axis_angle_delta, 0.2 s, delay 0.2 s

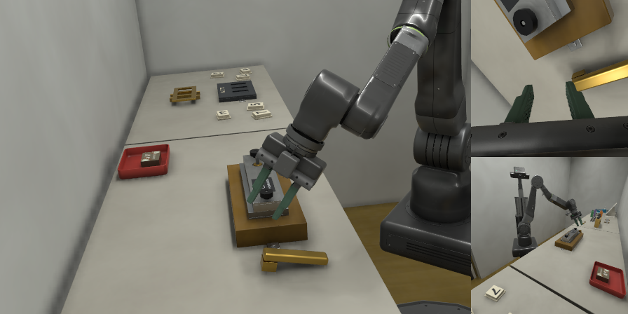R 216 534 958, 40 34 -85, -86 -17 -48, 44. Base. Camera -263 1185 1394, 59 -71 -39, -79 -61 -9

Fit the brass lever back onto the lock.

position: -1.3 1.9 -1.3; rotation: -0.34 -0.50 0.80 48.9
